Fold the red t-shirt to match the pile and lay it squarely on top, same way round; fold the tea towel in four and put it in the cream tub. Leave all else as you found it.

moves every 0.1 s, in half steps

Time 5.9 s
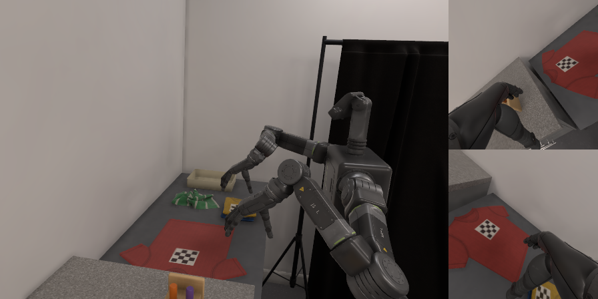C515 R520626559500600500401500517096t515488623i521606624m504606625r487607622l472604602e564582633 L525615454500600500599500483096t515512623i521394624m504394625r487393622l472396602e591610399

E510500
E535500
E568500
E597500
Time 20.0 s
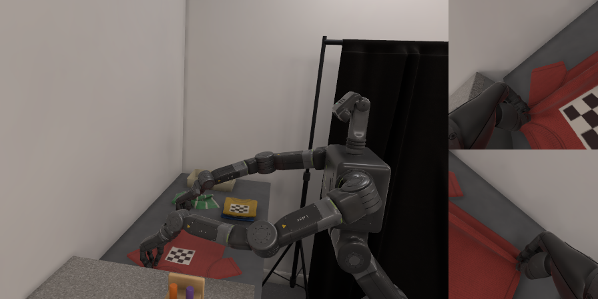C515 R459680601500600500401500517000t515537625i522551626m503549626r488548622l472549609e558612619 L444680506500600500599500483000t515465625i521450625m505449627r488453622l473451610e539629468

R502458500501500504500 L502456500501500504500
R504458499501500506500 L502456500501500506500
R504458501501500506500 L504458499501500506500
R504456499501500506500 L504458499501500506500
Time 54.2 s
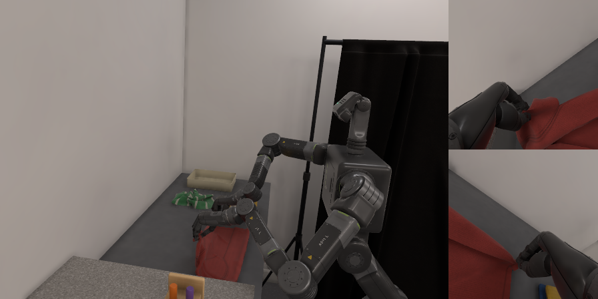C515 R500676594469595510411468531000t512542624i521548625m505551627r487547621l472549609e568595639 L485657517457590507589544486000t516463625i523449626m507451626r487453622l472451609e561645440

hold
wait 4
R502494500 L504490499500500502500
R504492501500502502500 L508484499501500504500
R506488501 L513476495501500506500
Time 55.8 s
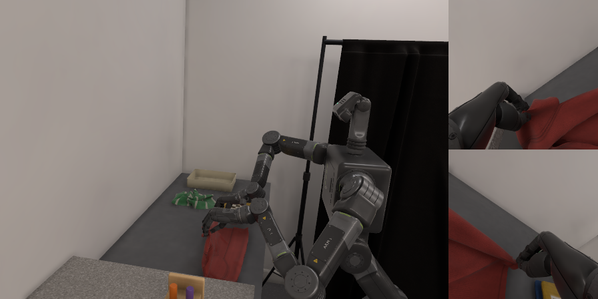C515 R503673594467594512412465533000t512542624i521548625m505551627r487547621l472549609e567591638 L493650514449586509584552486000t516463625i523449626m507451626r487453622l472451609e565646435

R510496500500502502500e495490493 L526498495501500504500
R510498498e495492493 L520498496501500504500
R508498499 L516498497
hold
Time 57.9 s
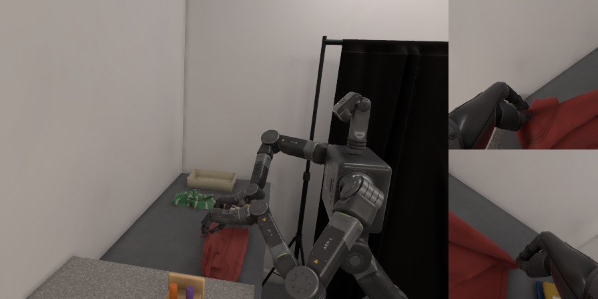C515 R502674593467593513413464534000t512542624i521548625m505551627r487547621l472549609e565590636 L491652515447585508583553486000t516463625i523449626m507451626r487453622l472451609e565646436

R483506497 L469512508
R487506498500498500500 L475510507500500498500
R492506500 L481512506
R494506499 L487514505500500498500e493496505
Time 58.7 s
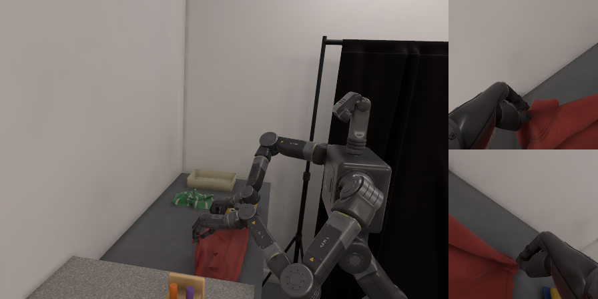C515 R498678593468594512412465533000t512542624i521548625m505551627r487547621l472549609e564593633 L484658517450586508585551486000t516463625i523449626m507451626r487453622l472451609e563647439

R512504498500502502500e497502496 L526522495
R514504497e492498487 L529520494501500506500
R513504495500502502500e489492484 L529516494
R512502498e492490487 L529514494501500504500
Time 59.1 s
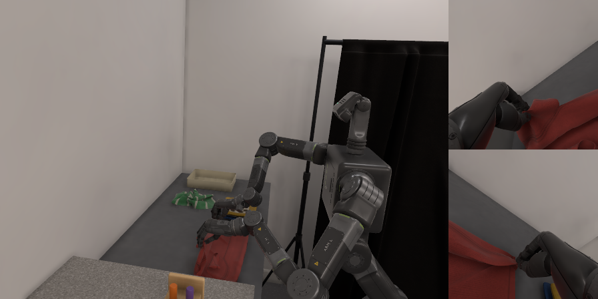C515 R500679592467593513413464534000t512542624i521548625m505551627r487547621l472549609e562592632 L489663516447584508583554486000t516463625i523449626m507451626r487453622l472451609e568650437

R512500500500500502500e491490485 L529512494501500504500
R510500500e491490485 L532512496501500504500
R512500498500500502500e491492485 L534510496501500504500
R512502498e491490485 L531512494501500504500
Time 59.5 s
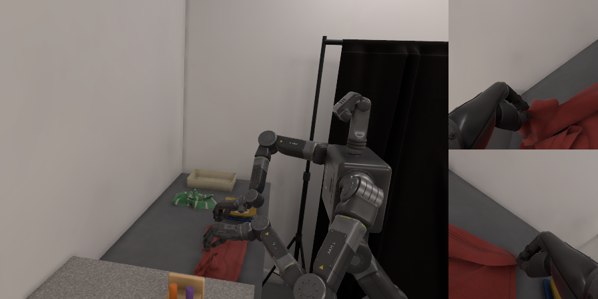C515 R502680592466593513413463534000t512542624i521548625m505551627r487547621l472549609e561590629 L495666515445583509582556487000t516463625i523449626m507451626r487453622l472451609e573651435

R510500498e494490489 L529514494501502504500
R510500498e494494489 L528516495
R510502498e494498489 L528516495
R510504498e494500489 L526520495
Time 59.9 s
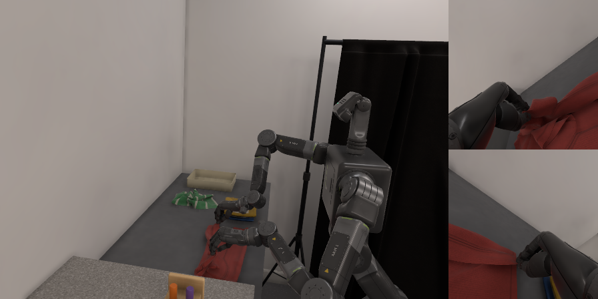C515 R504681591465593513414463534000t512542624i521548625m505551627r487547621l472549609e560588627 L501670514444582509581557486000t516463625i523449626m507451626r487453622l472451609e578653432

R510502500e497496494 L524518496
R510502500e497496494 L524522498
R510502500e497496494 L524522498
R508502500e497498493 L522520496
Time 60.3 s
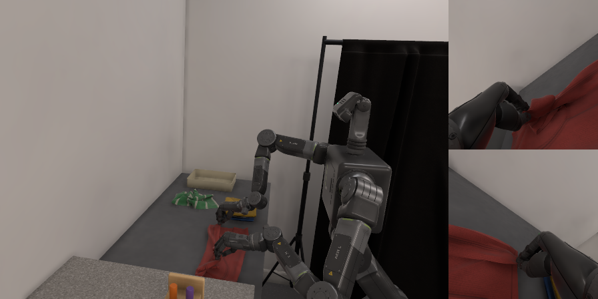C515 R505682591465593513414463534000t512542624i521548625m505551627r487547621l472549609e559587626 L506674513444582509581557486000t516463625i523449626m507451626r487453622l472451609e582654431

R506502499e497500494 L518516497
Re497500494 L514514497
R504502501 L508510499
R502498502 L504504499
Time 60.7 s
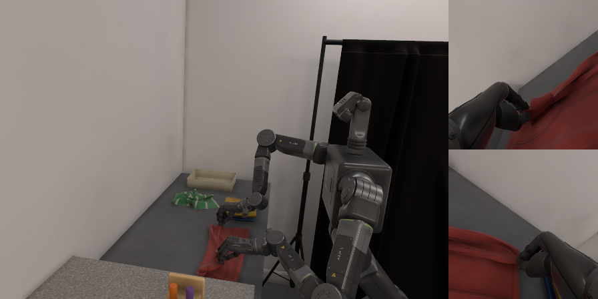C515 R506682591465593513414463534000t512542624i521548625m505551627r487547621l472549609e559587625 L508677513443582509581557486000t516463625i523449626m507451626r487453622l472451609e584654430

hold
L502498502
hold
hold
R504496499 L500496500
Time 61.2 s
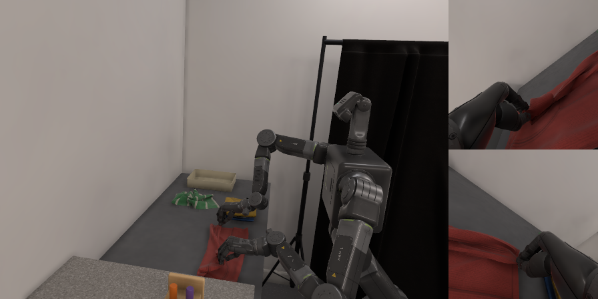C515 R506682591465593513414463534000t512542624i521548625m505551627r487547621l472549609e559587625 L509678513444582509581557486000t516463625i523449626m507451626r487453622l472451609e585655430

R508494500500500498500e506500511 L498496500
R513490502499500494500e512500520 L494494501
R516490501497500493500e515498524 L494494501
R516490499497500493500e515498524 L494496503
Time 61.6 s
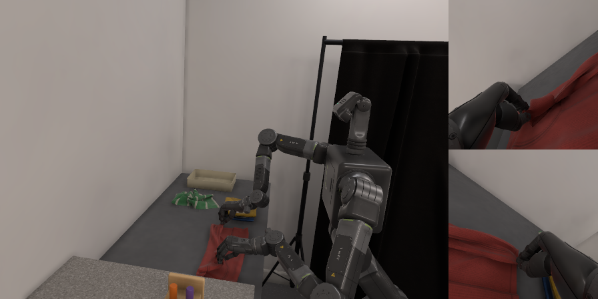C515 R508681591468594512412466534000t512542624i521548625m505551627r487547621l472549609e560587628 L508677513444582509581557486000t516463625i523449626m507451626r487453622l472451609e584655431

R516492499497500493500e514502522 L494496503
R516496499496500491500e514504522 L494498501
R516496499497500493500e514502522 L494496501
R516498499497500493500e514508520 L494500501
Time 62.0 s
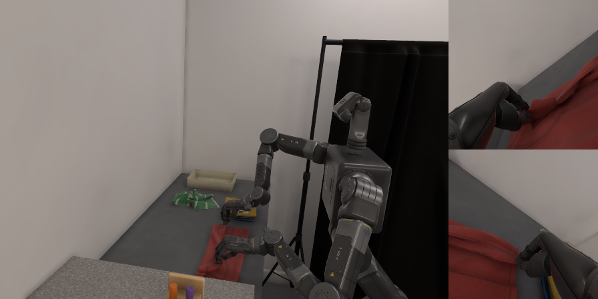C515 R512680591475596510410473535000t512543624i521548625m505551627r487547621l472549609e563588633 L506677513444582509581557486000t516463625i523449626m507451626r487453622l472451609e583655431

R518500499497500494500e511510514 L494500501
R516504501497500494500e511512514 L496504501
R516504499497500494500e511512514 L496504501
R516504499e511514514 L496504501
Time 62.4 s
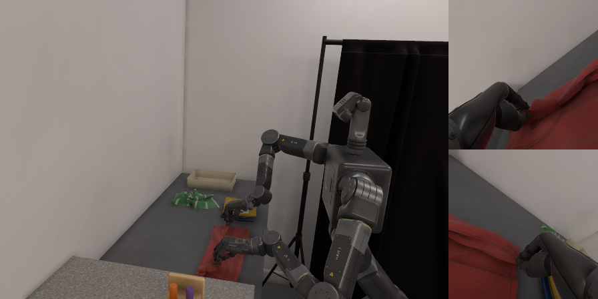C515 R516681591479597508409477536000t512543624i521548625m505551627r487547621l472549609e566590636 L505678513444582509581557486000t516463625i523449626m507451626r487453622l472451609e582655432

R514504499499500496500e510518512 L498504500
R510504500e510520512
R506502501e508516509 L500502500
R504500499e505508507
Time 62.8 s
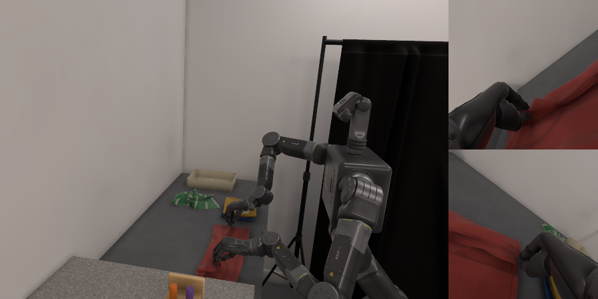C515 R517682591480598508409479535000t512543624i521548625m505551627r487547621l472549609e568593639 L504679513444582509581557486000t516463625i523449626m507451626r487453622l472451609e582655432

L500500500
hold
hold
hold
Rt507531484i498483492m500489494r500502501l500502501 L504498499t503467484i496520491m498510494r500498500l499498500
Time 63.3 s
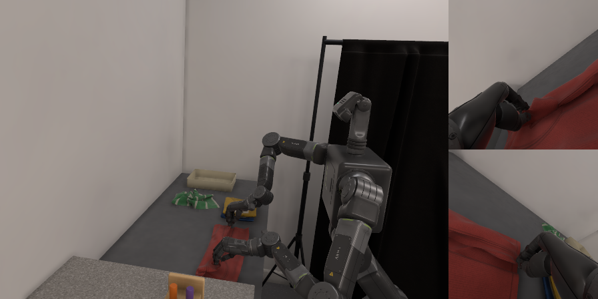C515 R517682591480598508409479536000t512543624i521548625m505551627r487547621l472549609e568594639 L504679513444582509581557486000t516463625i523449626m507451626r487453622l472451609e582655432

Rt504512494i499498498m499501497r500511501l498509501 L508498499t501485493i498504497m497499497r499490501l498490501
R502500502t503489500i501515500m499515500r500516501l499520501 L512500498t499506499i499488500m499485500r500485500l499484501
Rt503481501i500520501m500518499r500516500l500520500 L512500498t499514500i499482500m499483500r500483500l500482500
R504500501t504478501i500520500m501517499r501509499 L510500498t499516501i499480500m499485500r501489499l501489499
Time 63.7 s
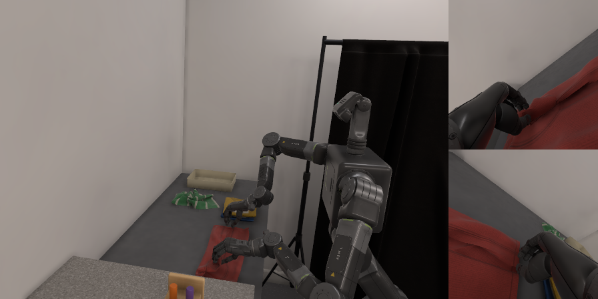C515 R518682591480598508409479536019t515531624i521564626m503566626r487563622l471569610e568594639 L506679513443582509581557486019t515471624i521437626m505437625r487436622l471433610e584655432

Rt501487501i500511500m501507499r500509499l502506499 L510500498t500511501i499487499m499489500r500491500l501493499
R502500500t500496500i500503500r500506500 L510500500t500503500i500496499m499494500r500495500l501496500
R502500500t500501500m500499500 L510500500i500501499m500497500r500497500l501497500
Ri500499500 Lt500499500
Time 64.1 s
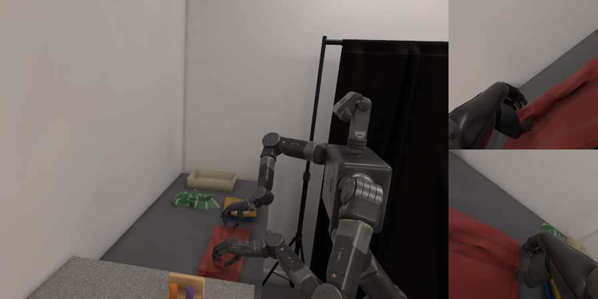C515 R518683591480598508409479536032t515523624i521570626m504570625r487570622l473572609e568594639 L508680513443582509581557486032t515477624i521429625m504429625r487430622l473428609e585655431

L504500499
hold
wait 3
R504486501497498496500t500494500i500506500m500506500r500506500l500506500 L510492498500500498500t500506500i500494500m500494500r500494500l500494500
R507472503497496494500t500492500i500508500m500508500r500508500l500508500 L522488496499500494500t500508500i500492500m500493500r500492500l500492500
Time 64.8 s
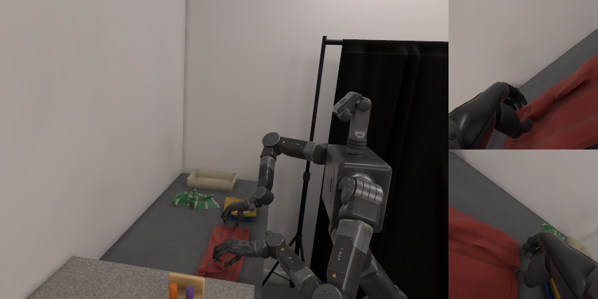C515 R518682591481598507409480535033t515523624i521571625m504571625r487571622l473574609e568593640 L509679513444582509581557486034t515477624i521429625m504428625r487428622l473426609e585655431

R509456506497492493500e528474527 L529480494498500490500
R512448508496490491500m500503500e540478537 L531474494498500488500
R510442512498488490500e544470540 L524466496497504486500t500501500
R508442513499486492500e543472535 L511464496495508485500
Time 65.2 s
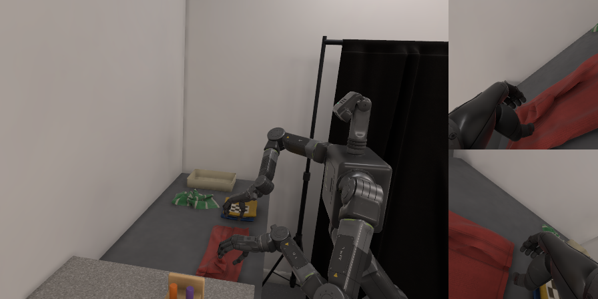C515 R520672593487599504406486530047t515516624i521578625m504578625r487578622l473580609e575587647 L515675512451587509585550485047t515484624i521422625m504423625r487422622l473420609e585653428

R507444515499486492500e545472534 L503460495495512485500
R505444517499488492500e546472530 L501458494495514487500e480480490
R506442519499488492500 L499452494495514487500e465458478
R506444519499488492500 L501450494495516485500
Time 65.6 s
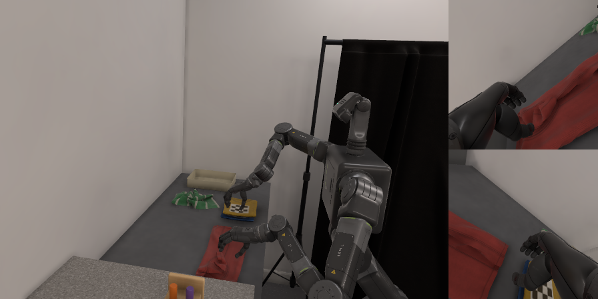C515 R521662596491600503403491522047t515516624i521578625m504578625r487578622l473580609e584581653 L515668511460591510588541476047t515484624i521422625m504423625r487422622l473420609e579647425

R506444523499488492500 L498444490495516485500
R504448524499488492500e547484524 L498448490495514487500
R504450524497488493500e547498524 L499446492496512489500
R504458522499490494500 L499452494498512488500
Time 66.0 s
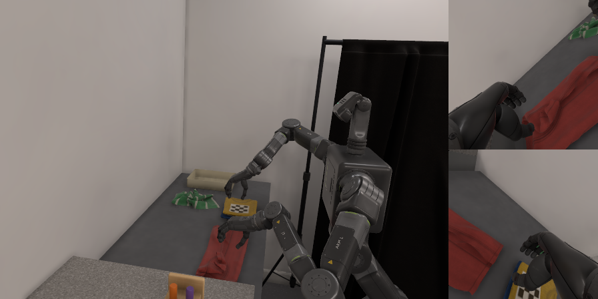C515 R523650601497600500401497512047t515516624i521578625m504578625r487578622l473580609e594577658 L515656509471595510588531465047t515484624i521422625m504423625r487422622l473420609e571637421

R503468518499492496500 L499462494498508490500
R502478510499494496500 L499472494499506494500
R503488504 L499484496
hold
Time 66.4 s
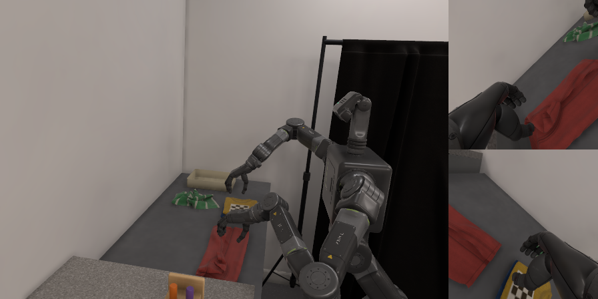C515 R523645603500600500400500508047t515516624i521578625m504578625r487578622l473580609e598576660 L515650508476597511588526460047t515484624i521422625m504423625r487422622l473420609e568633420

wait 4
R500500502 L500500500
hold
L500500500
hold
hold
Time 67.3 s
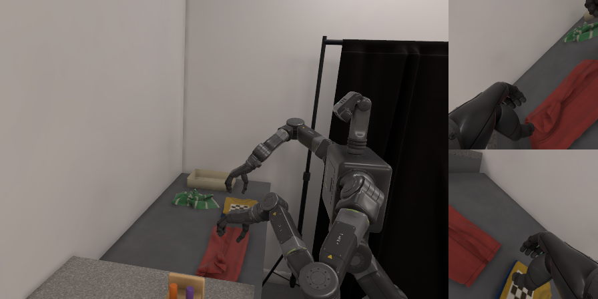C515 R523645603500600500400500508047t515516624i521578625m504578625r487578622l473580609e598576660 L515650508476597511588526460047t515484624i521422625m504423625r487422622l473420609e568633420

L496504503499498494500t500506500i500495500m500494500r500494500l500494500
L493510507498494490500t500508500i500493500m500492500r500492500l500492500
L488516514495490485500
L487520517494486481500
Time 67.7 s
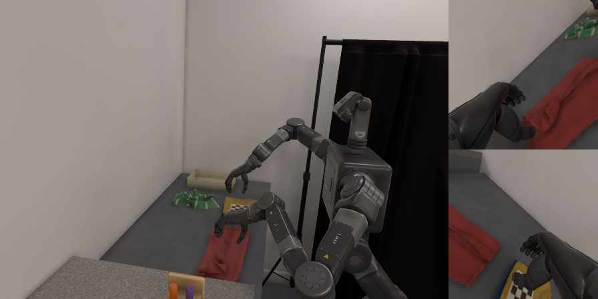C515 R523645603500600500400500508047t515516624i521578625m504578625r487578622l473580609e598576660 L514652510482598509591520463060t515491625i521416625m504416625r487415622l472412609e565634424

L485522519494486479500
L487522519494486479500
R500498498 L487522519494486479500
L487522519494486479500
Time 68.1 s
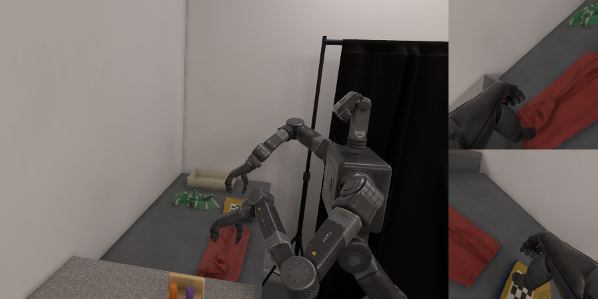C515 R523645603500600500400500508047t515516624i521578625m504578625r487578622l473580609e598576660 L511657513497600504596504472062t515492624i521415625m504415625r487414622l472412609e559637434

L487524519494486479500
L485522517496486478500
L485522517496486478500
L485522517494486479500
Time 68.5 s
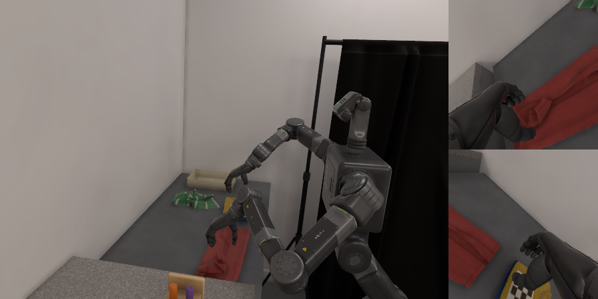C515 R523645603500600500400500508047t515516624i521578625m504578625r487578622l473580609e598576660 L509663517513599501598487483062t515492624i521415625m504415625r487414622l472412609e554639443

L487522519494486481500
L487522517494486481500
L488520514495486483500
L490518512497488484500
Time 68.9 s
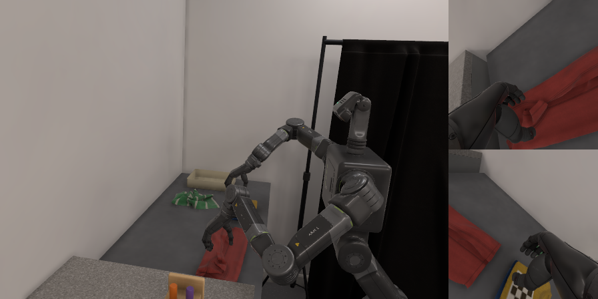C515 R523645604500600500400500508047t515516624i521578625m504578625r487578622l473580609e598576660 L506668521528596499596472493062t515492624i521415625m504415625r487414622l472412609e550639452

L494512509498492488500
L495508505499494492500
L498504502499498496500
hold
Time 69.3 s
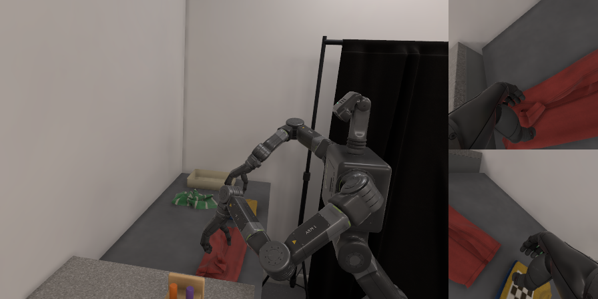C515 R523645604500600500400500508047t515516624i521578625m504578625r487578622l473580609e598576660 L505670523534594499594466498062t515492624i521415625m504415625r487414622l472412609e548640456

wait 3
L502498498
L501496496
hold
hold
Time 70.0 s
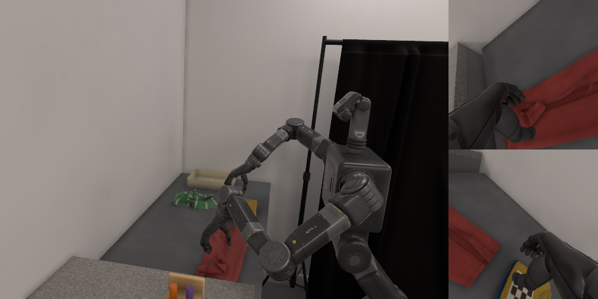C515 R523645604500600500400500508047t515516624i521578625m504578625r487578622l473580609e598576660 L505670522534594499594466498062t515492624i521415625m504415625r487414622l472412609e548639456

hold
L502506498
L502514498
L504522497
L504524497
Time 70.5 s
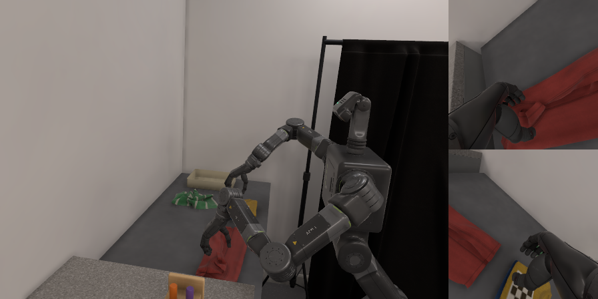C515 R523645604500600500400500508047t515516624i521578625m504578625r487578622l473580609e598576660 L505673522534594499594466498062t515492624i521415625m504415625r487414622l472412609e549641456

L504522497
L504518497
L507512497
L512508498
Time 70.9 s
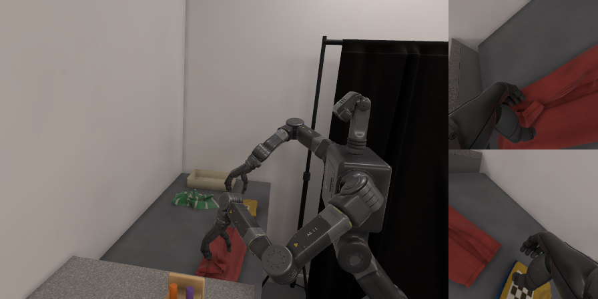C515 R523645604500600500400500508047t515516624i521578625m504578625r487578622l473580609e598576660 L506677522534594499594466498062t515492624i521415625m504415625r487414622l472412609e551642455

L518504497e502502489
L526502497
L528498497
L528498497
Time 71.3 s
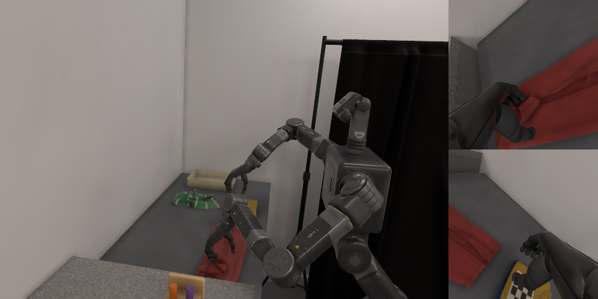C515 R523645603500600500400500508047t515516624i521578625m504578625r487578622l473580609e598576660 L510678522534594499594466498062t515492624i521415625m504415625r487414622l472412609e552643453

L526498495
L526496495
L526496495
L526496497
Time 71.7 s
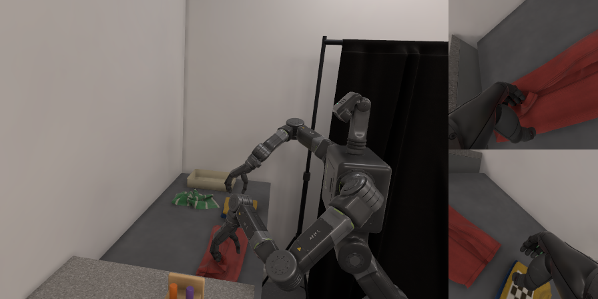C515 R523645604500600500400500508047t515516624i521578625m504578625r487578622l473580609e598576660 L515677521534594499594466498062t515492624i521415625m504415625r487414622l472412609e554644451

L526498497
L524498498
L524498496
L526500495
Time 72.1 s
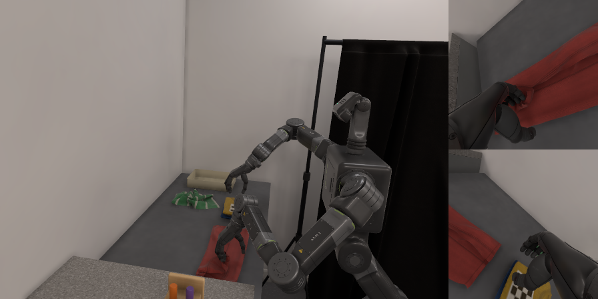C515 R523645604500600500400500508047t515516624i521578625m504578625r487578622l473580609e598576660 L519677521534594499594466497062t515492624i521415625m504415625r487414622l472412609e555646450

L526500497
L524502498
L524502498
L526502497
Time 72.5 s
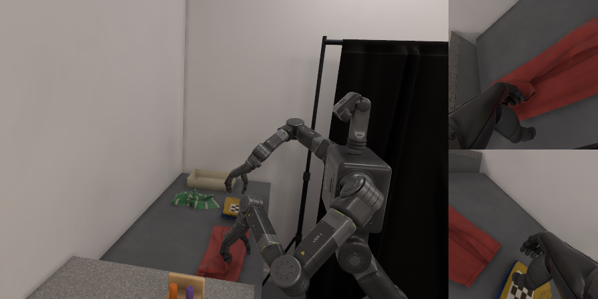C515 R523645603500600500400500508047t515516624i521578625m504578625r487578622l473580609e598576660 L524678521534594499594466498062t515492624i521415625m504415625r487414622l472412609e557647449

L526502497
L526502497
L526502497
L526502497
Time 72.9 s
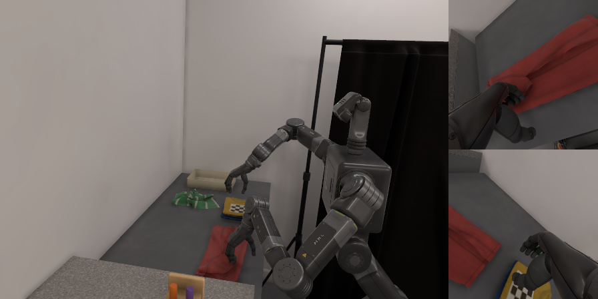C515 R523645603500600500400500508047t515516624i521578625m504578625r487578622l473580609e598576660 L530679520534594499594466498062t515492624i521415625m504415625r487414622l472412609e559649448

L524500498
L522500498
L518496497
L516490497
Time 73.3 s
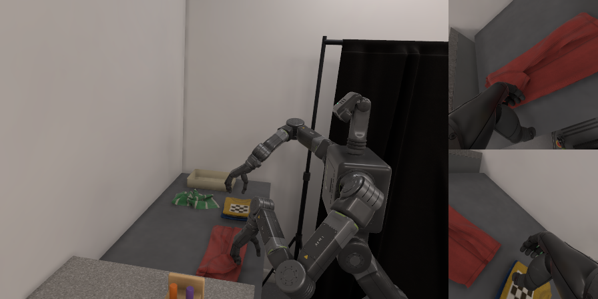C515 R523645603500600500400500508047t515516624i521578625m504578625r487578622l473580609e598576660 L534679520534594499594466498062t515492624i521415625m504415625r487414622l472412609e561650447

L514482497e489488498
L512476498e483482497
L508476499e481480497
L506476499e484482499
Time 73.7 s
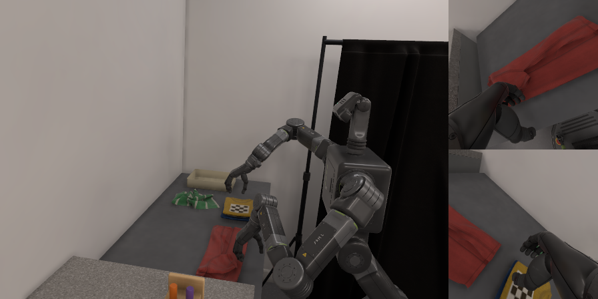C515 R523645603500600500400500508047t515516624i521578625m504578625r487578622l473580609e598576660 L537675520534594499594466498062t515492624i521415625m504415625r487414622l472412609e558647446

L504480499e484480499
L502484500e486482499
L502490500e491490498
hold
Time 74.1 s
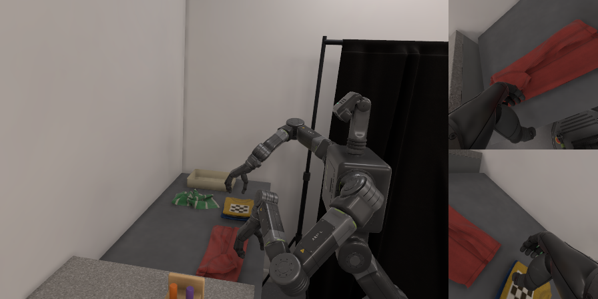C515 R523645603500600500400500508047t515516624i521578625m504578625r487578622l473580609e598576660 L537672520534594499594466498062t515492624i521415625m504415625r487414622l472412609e556644446

hold
hold
B504498500
B514491500
B525482500
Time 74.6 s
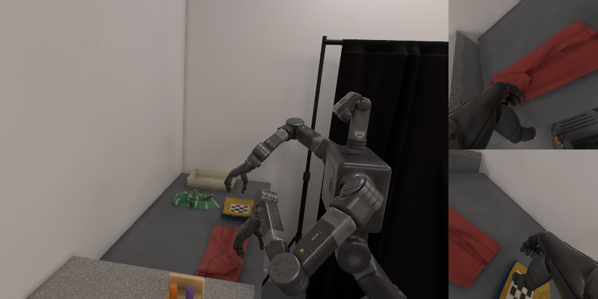C515 R522645604500600500400500508047t515516624i521578625m504578625r487578622l473580609e596576661 L536671521534594499594466497062t515492624i521415625m504415625r487414622l472412609e553644448

B530478500
B526482500
B515490500
hold
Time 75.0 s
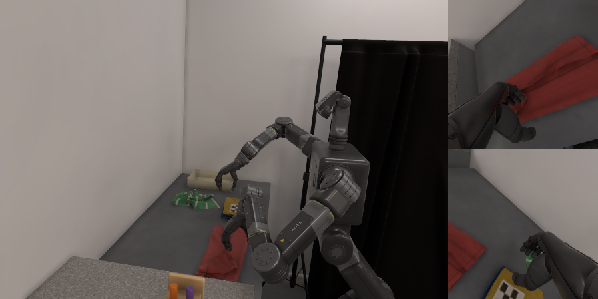C515 R510647616501600499400501508047t515516624i521578625m504578625r487578622l473580609e587576670 L524672533535594498594465498062t515492624i521415625m504415625r487414622l472412609e544644457

hold
hold
hold
hold
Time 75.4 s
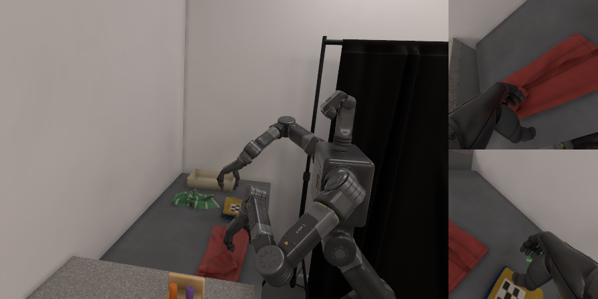C515 R513644613499600500400499508047t515516624i521578625m504578625r487578622l473580609e587576670 L527671530534594499594466497062t515492624i521415625m504415625r487414622l472412609e545644456

hold
hold
hold
hold
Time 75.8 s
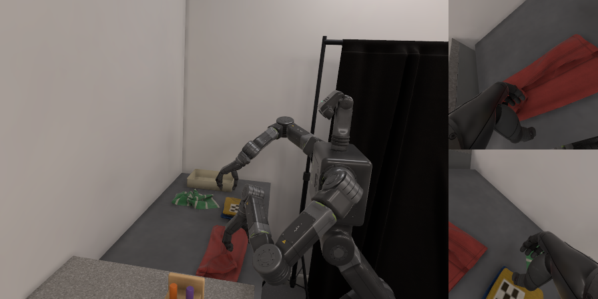C515 R512646614500600500400500508047t515516624i521578625m504578625r487578622l473580609e587576670 L526672531534594499594466498062t515492624i521415625m504415625r487414622l472412609e545644457

hold
hold
R501500496498500498500
R506502489493502497500
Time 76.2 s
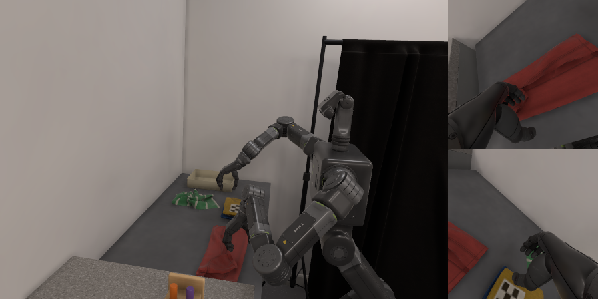C515 R512645614500600499400501508047t515516624i521578625m504578625r487578622l473580609e587576670 L526672531534594499594466498062t515492624i521415625m504415625r487414622l472412609e545644457

R509506482487504494500
R513508473480508492500
R516510464473510489500
R520510455467512488500
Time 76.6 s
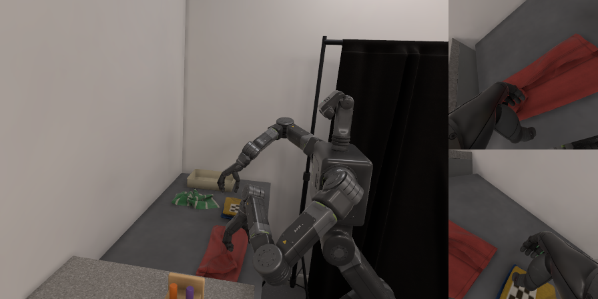C515 R515647608506599486401508512047t515516624i521578625m504578625r487578622l473580609e587578670 L526672531534594499594466498062t515492624i521415625m504415625r487414622l472412609e545644457

R523510449461514485500
R526506444454518480500
R525500438449522477500
R524496434444526474500
